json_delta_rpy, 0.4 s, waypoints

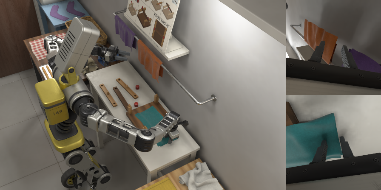R 453 -329 20, 0 11 -99, -1 -99 -11, 34. L 456 175 268, 70 -71 0, 71 70 0, 44. Base. Camera -246 -1232 1485, 36 61 -70, 87 -49 1

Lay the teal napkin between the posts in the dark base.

{"right": {"position": {"x": 0.5, "y": 0.0, "z": -8.9}}}
